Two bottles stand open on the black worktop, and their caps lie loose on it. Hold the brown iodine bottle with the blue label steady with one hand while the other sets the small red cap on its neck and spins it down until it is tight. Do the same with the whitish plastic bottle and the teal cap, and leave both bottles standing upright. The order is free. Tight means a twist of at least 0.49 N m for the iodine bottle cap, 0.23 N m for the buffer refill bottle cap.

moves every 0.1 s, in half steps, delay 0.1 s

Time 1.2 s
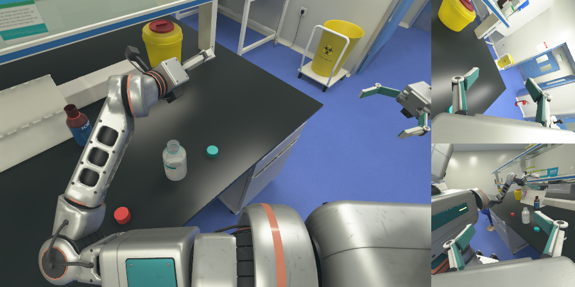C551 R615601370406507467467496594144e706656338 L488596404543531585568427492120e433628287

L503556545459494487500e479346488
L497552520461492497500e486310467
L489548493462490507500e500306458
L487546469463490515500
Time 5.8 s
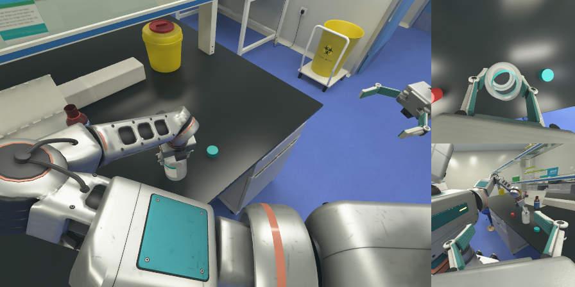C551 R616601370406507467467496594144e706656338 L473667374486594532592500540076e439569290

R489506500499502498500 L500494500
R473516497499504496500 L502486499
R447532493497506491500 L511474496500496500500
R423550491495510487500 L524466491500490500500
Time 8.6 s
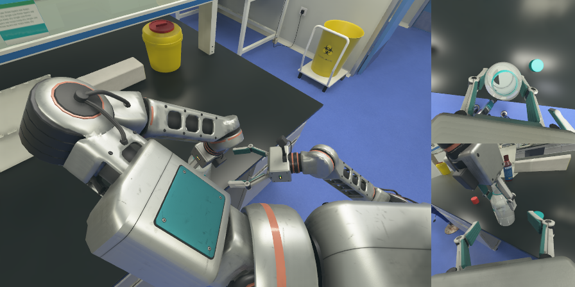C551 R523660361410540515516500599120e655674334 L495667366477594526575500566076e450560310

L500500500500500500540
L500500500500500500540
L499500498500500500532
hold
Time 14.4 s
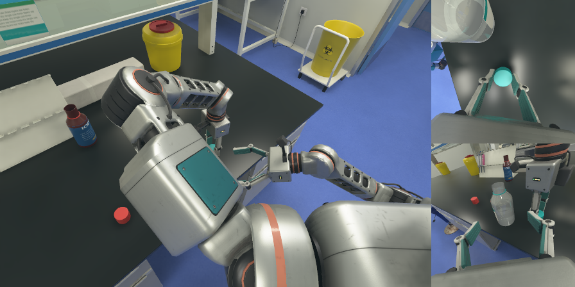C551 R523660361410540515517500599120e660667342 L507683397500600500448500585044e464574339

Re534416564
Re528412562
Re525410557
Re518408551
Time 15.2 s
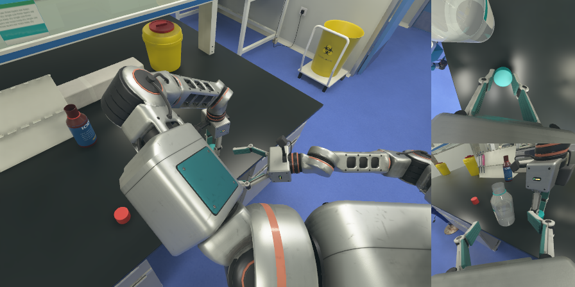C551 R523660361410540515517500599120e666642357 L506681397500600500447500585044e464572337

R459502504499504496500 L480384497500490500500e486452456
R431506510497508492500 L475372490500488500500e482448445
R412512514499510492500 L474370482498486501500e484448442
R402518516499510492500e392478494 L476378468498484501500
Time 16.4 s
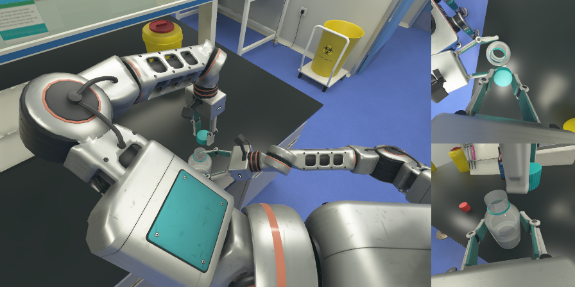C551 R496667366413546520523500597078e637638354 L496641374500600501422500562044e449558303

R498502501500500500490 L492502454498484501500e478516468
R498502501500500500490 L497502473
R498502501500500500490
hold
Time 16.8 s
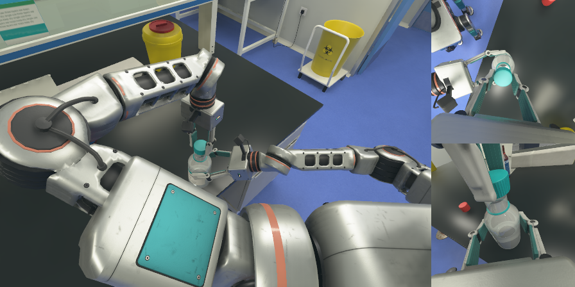C551 R496667366413546520523500597078e637638354 L495641366500600501416500555044e446560299

hold
hold
hold
hold
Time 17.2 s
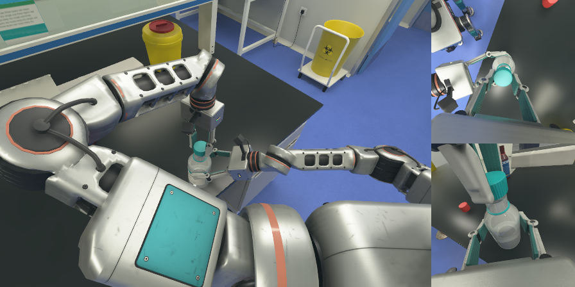C551 R496667366413546520523500597078e637638354 L495641366500600500416500555044e446560299

L498500501
L496502501
L496508499
L496516499
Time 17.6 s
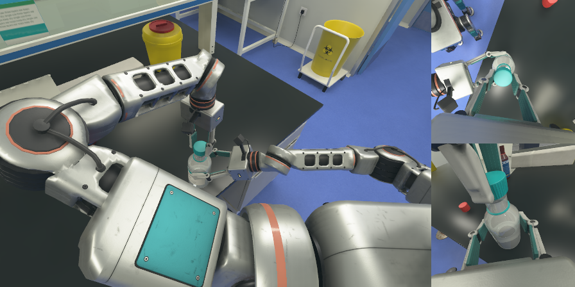C551 R496667366413546520523500597078e637638354 L495641366500600500416500555044e446560299

L497526499
L498532501
L500532500
L500526500500504500500
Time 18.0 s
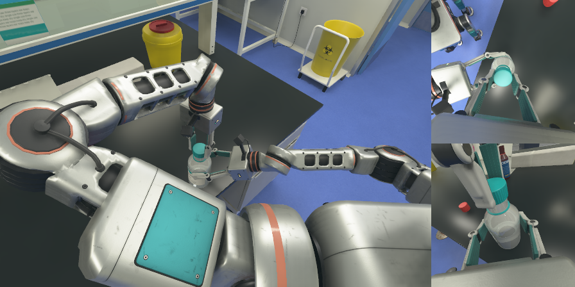C551 R496667366413546520523500597078e637638354 L495645366500600500416500555044e445562300

L500516500500530500500
L500508500500562500500
L498506501500596500500
L498506501500620500500e498504501
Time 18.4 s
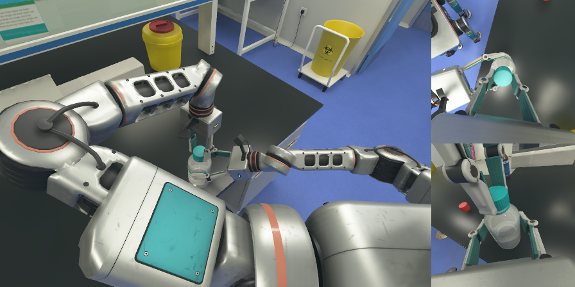C551 R496667366413546520523500597078e637638354 L495647366500600500428500569044e445562300

L498506501500634500500
L500506500500642500500
L500506500500644500500
L500506500500644500500
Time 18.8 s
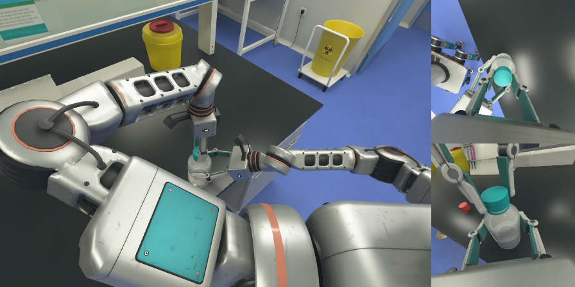C551 R496667366413546520523500597078e637638354 L495647366500600500492500600044e446562301

L500506500500644500500e498504501
L500506500500642500500
L499506498500642500500
L499506498500642500500
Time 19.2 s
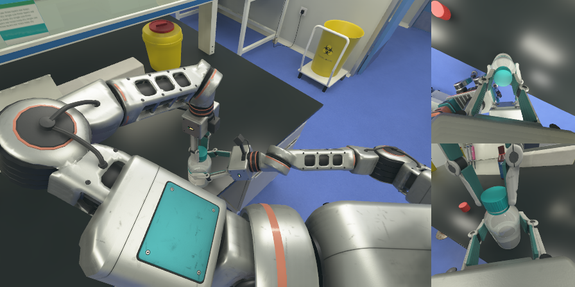C551 R496667366413546520523500597078e637638354 L495647366500600500565500576044e446562301

L499506498500644500500
L499506498500644500500e497504499
L499506498500644500500
L497506499500644500500
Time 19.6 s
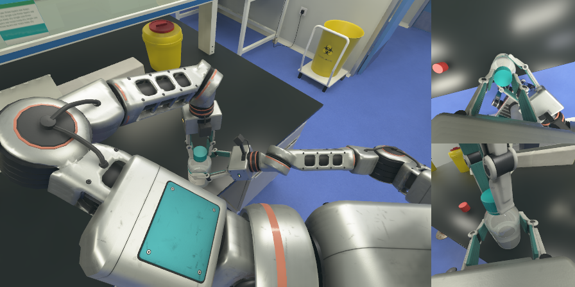C551 R496667366413546520523500597078e637638354 L495647366500600500600500508044e446562301

L497506499500644500500
L497506499500644500500
L497506499500642500500e498504501
L497506499500642500500
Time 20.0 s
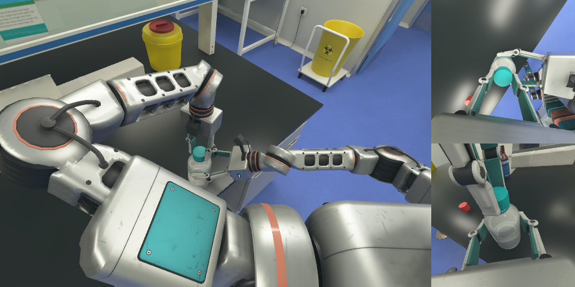C551 R496667366414546520523500597078e637638354 L495647366500600500576500435044e446561300

L497506499500642500500
L497506499500644500500
L498506501500644500500e499504503
L498506501498642501500
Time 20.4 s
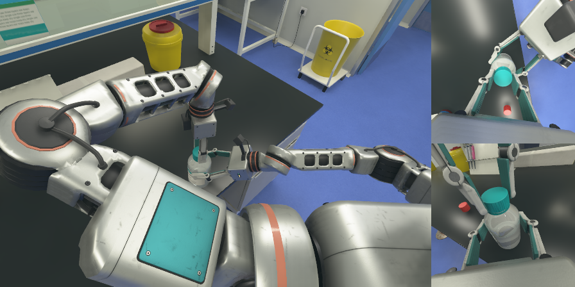C551 R496667366414546520523500597078e637638354 L495648366500600501508501400044e446561300

L498504501498630501500
L498504501500612500500
L498504501500576500500
L498504501500544500500
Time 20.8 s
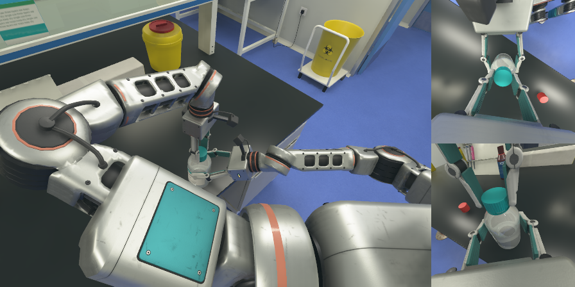C551 R496667366414546521524500597078e636638354 L495648366501600500443501418044e446561300

L499504498
hold
hold
hold
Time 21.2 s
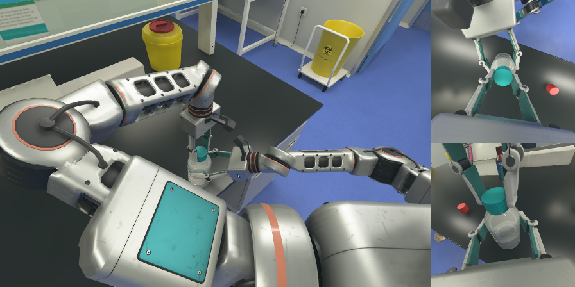C551 R496667366414546523526500597078e636639354 L494648366500600501435501424044e446561300

R500502500500494500540
R500502500500494500540
R500502500500494500540
R500500500500494500538
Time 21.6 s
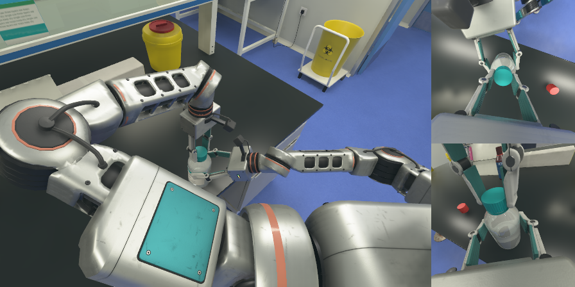C551 R496667366414546522525500597091e636639354 L495648366501600501434501425044e446561300

hold
hold
R506496498500500500500 L499502498
R516488497 L499496498
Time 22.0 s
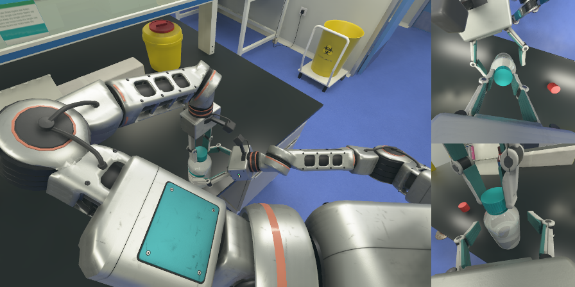C551 R496667366413546521523500597120e637638354 L495648366501600501433501426044e446561300

R535472492 L492486501498502501500
R561454487 L480476505499506503500
R586436478 L457468515501514502500
R605426473e597462534 L430472523501522502500e488510479
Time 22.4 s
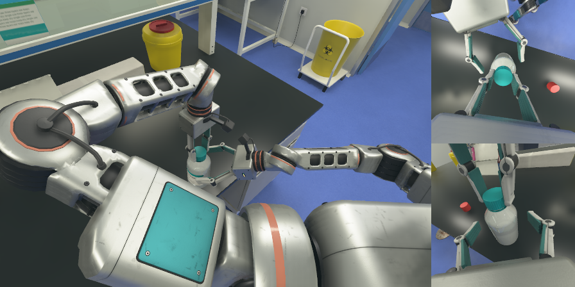C551 R502662365414546521524500597120e644636357 L493646367500600500432500427044e446561299

R607428473e597458529 L409484530500528500500
R598438476e589460524 L401496531500530500500
R574454482 L415506528501526502500
R548472487 L437516520501520502500
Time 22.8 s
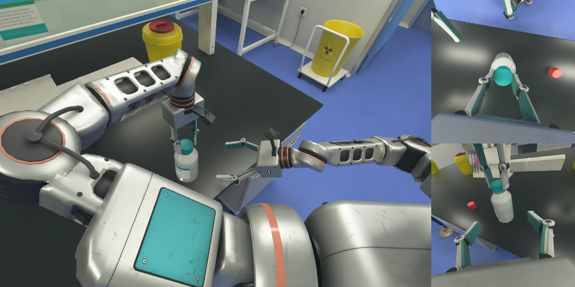C551 R518651361413545521524500597120e659630361 L479644371501600500422501438044e443564296

R525486493 L462522512
L481524507
L492520503501502502531
hold
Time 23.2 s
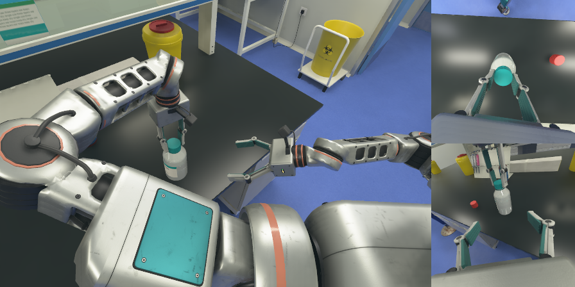C551 R523648360414546521524500597120e662629362 L473647373500600500418500443044e442566296

hold
hold
R500502500
hold
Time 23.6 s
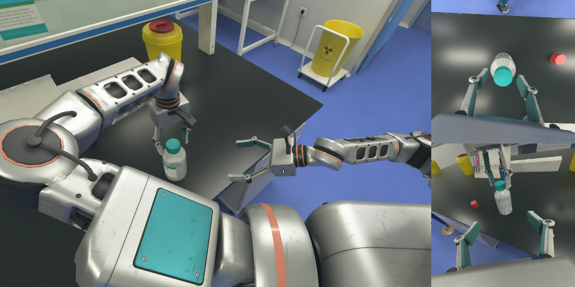C551 R523648360414546521523500597120e662629362 L472648373500600500417500444075e442566296

hold
hold
L498490501
L496476501500496500540
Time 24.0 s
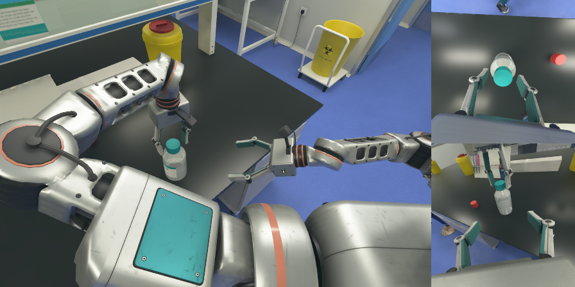C551 R523648360414546521523500597120e662629362 L473648373500600500417500444075e442566296

L484458503503484501540
L470446506505470502540
L450446514510448505540
L432454518515430505529
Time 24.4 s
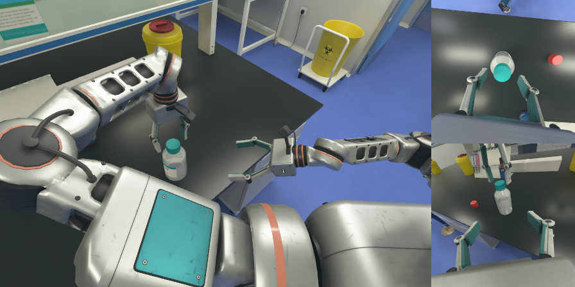C551 R523648360414546521523500597120e662629362 L470642374499600502423501436104e442564293

L413472523521410505500e484518466
L399486525525396504500e477532464
L389496527528388501500e473544465
L387500528531386497500e474546469
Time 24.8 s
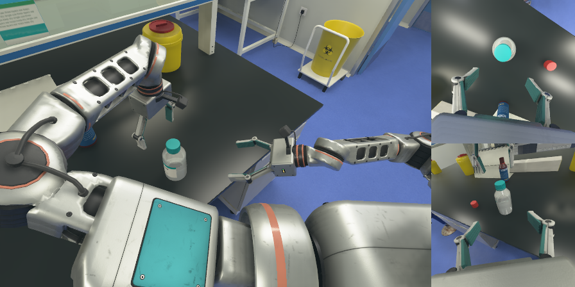C551 R523648360414546521523500597120e662629362 L456637377494599511463508408120e439568287

L385500528532386495500e475552471
L385500530535386490500
L385500528536384487500
L385500530536384483500
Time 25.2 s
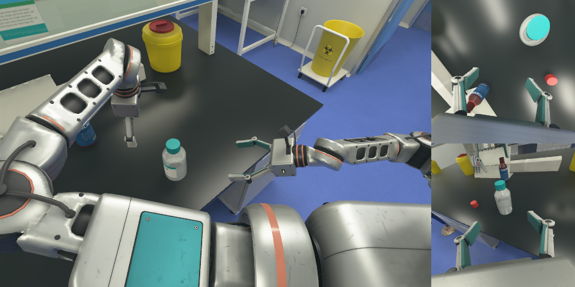C551 R523649360414546521523500597120e662629362 L438637382487597523525525407120e435577283

L385500528537384478500
L385500528538386476500e482564496
L385502528539386471500e484566502
L385500528540386469500e486564509
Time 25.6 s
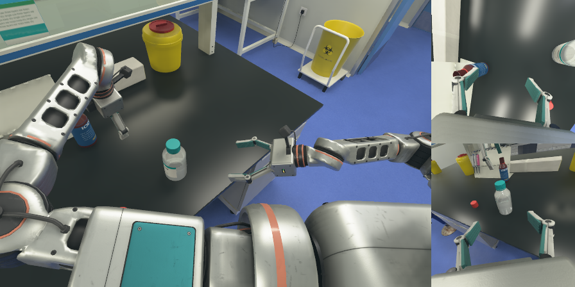C551 R523648360414546521523500597120e662629362 L419637386481593532578534448120e432586282

L384500531540386464500e491556516
L385500530540388463500
L392500526538396463500
L404500523535410466500
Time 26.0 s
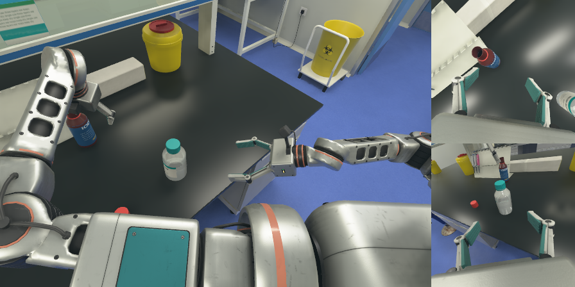C551 R523649360414546521523500597120e662629362 L401637391478590538597519511120e431593285

L428498517527432475500
L450498514520452484500
L472498510512474492500
hold
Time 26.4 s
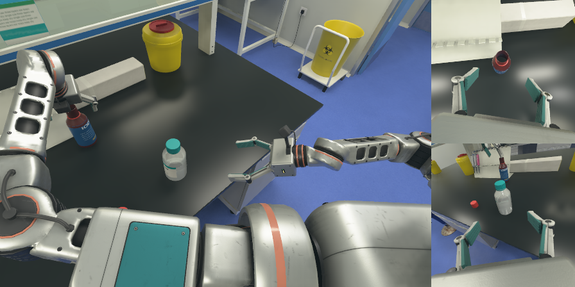C551 R523648360414546521523500597120e662629362 L390637393475587542588503547120e431593286

hold
hold
L500500500
hold
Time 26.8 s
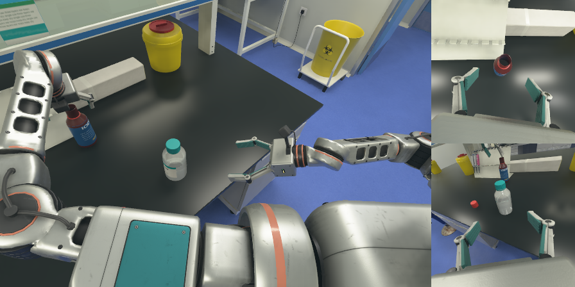C551 R523648360414546521523500597120e662629362 L388637394475587543586500551120e432592287

L498504501500498500500
L498514505
L493532511
L488554521500498500500
L482576528500496500500
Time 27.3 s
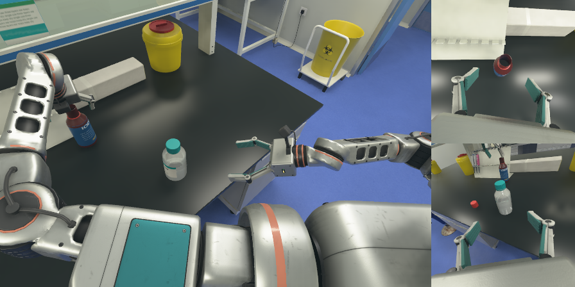C551 R523648360414546521523500597120e662629362 L387641395474587542585500552120e432592288

L479590535
L477592538
L477590538
L477582536
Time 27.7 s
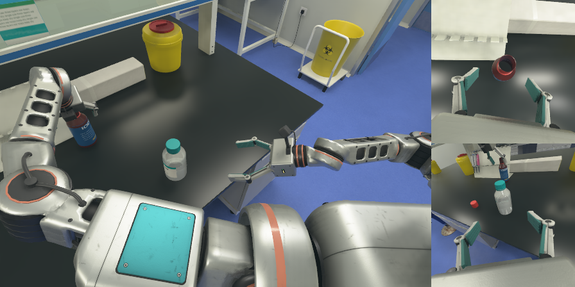C551 R523648360414546521523500597120e662629362 L384655401474587541584500554120e434590296

L480572533
L482556528
L488540521
L492524513
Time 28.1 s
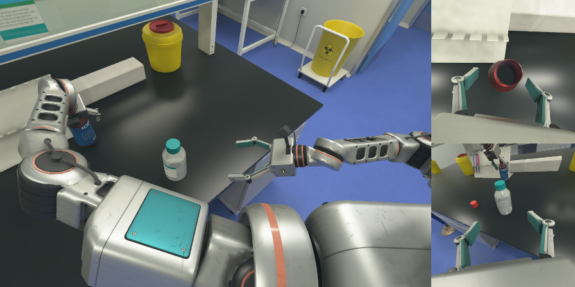C551 R523648360414546521523500597120e662629362 L381665405474587542584500554120e436591304

L496512508
L497504503500498500500
hold
L500500500500498500460
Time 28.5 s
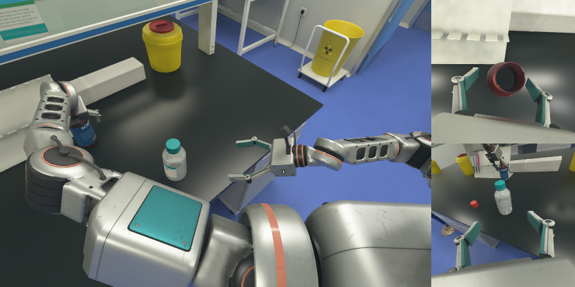C551 R523648360414546521523500597120e662629362 L380667406473587542584500554120e436592306

L500500500500500500460
L500500500500500500460
L500500500500500500460
L500500500500500500460
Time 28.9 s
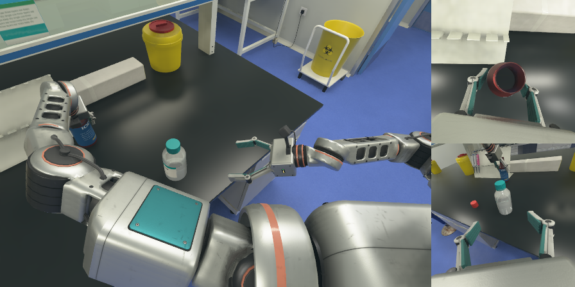C551 R523648360414546521523500597120e662629362 L380667406473587542584500554079e436592306

L500500500500500500460
L499500498500500500490
L500500500500500500490
R502502506 L500496500500500500490
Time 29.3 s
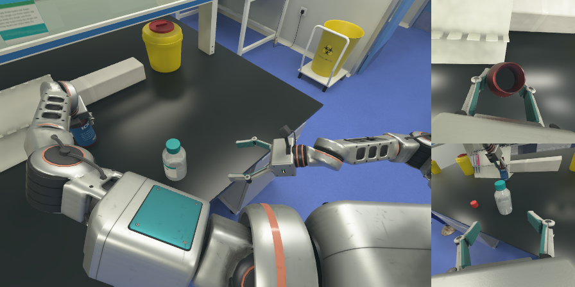C551 R523648360414546521523500597120e662629362 L380667406473587542584500554069e436592306

R506506517501502502500 L500490500
R514512544501506504500 L508480497
R524522572503512508500 L522470496
R535530600503516509500e542542487 L549466493e488492460
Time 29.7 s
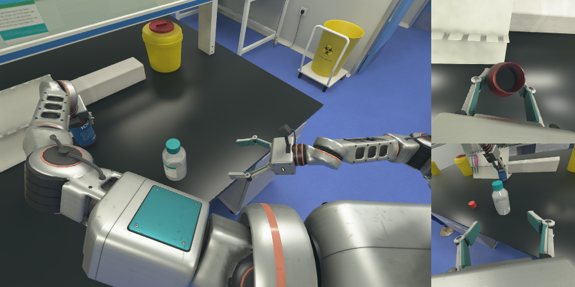C551 R524649363413545522525500597120e663630361 L381665406473587542584500554068e436591306

R542538617504520511500e549550483 L580468491
R542536617505518513500e545548482 L607478485500502500500
R537534604505516513500e536546481 L628484484
R528526579503512509500 L638490483
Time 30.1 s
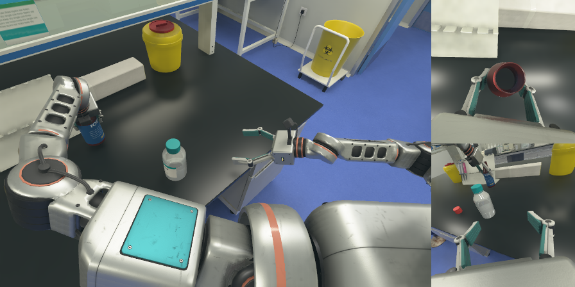C551 R531656383413538533535500594120e671639359 L396661404473587542584501554068e433591296

R518516551502508506500 L643492483
R510508528501506504500 L642494481499502498500
L644494481
L642496481
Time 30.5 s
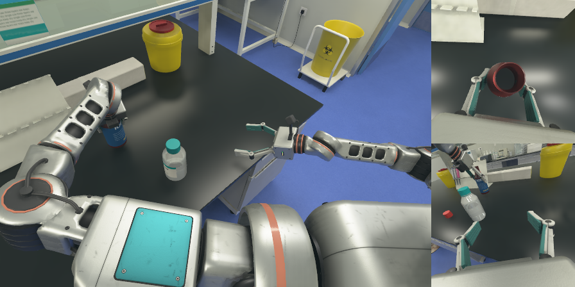C551 R533658390414535536539500592120e673642357 L418660402473587542585500553068e432593290

L643496485499502498500
L642496488
L643498491499504498500
L644498493e522448545
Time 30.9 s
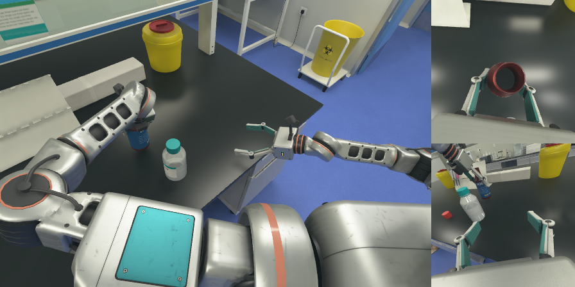C551 R533658390414535536539500592120e673642357 L441659400473587542585500553068e434587293

L643500496
L644502498
L643502502500502500500
L644504504
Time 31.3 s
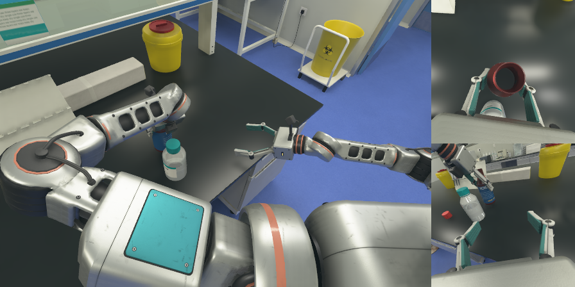C551 R533658390414535537539500592120e673642357 L464660399474587542585500552068e439577303

L644504506500504500500
L644504506
L644504506
L637506504
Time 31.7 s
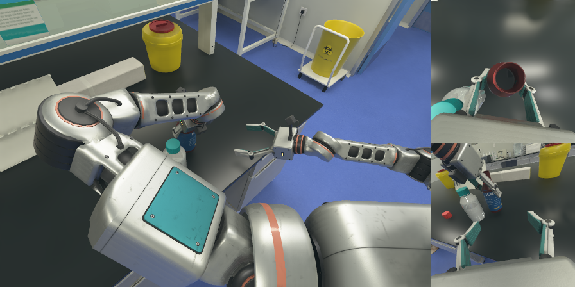C551 R533658390414535537539500592120e673642357 L486661400474586543586501551068e450568318

L625510505499502498500
L599516503e558492567
L569524503
L541528502
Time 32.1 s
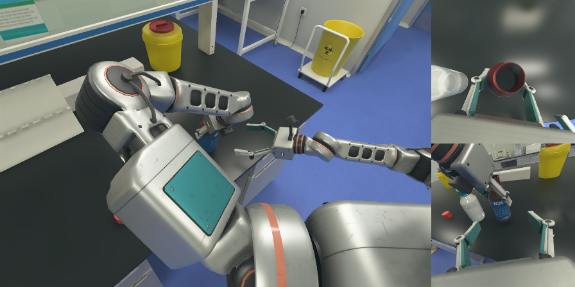C551 R533658390414535536539500592120e673642357 L504663401474587543586501551068e461565330

L520526502
L508518499
hold
hold
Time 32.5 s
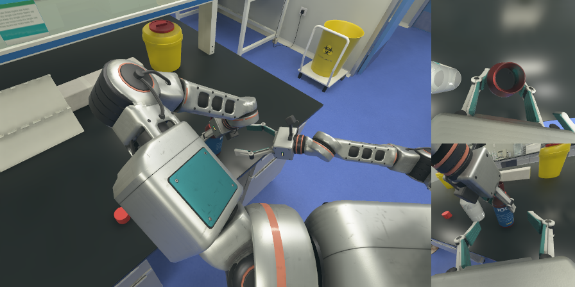C551 R533658390414535536539500592120e673642357 L507667401475587543586500550068e462567333

hold
L500500500500500500540
L500500500500500500540
L500500500500500500540
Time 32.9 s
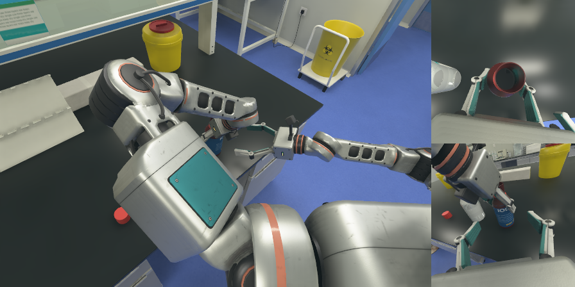C551 R533658390414535536539500592120e673642357 L507667401475587543586500550080e462567333

L500502500500500500540
hold
hold
L499498498
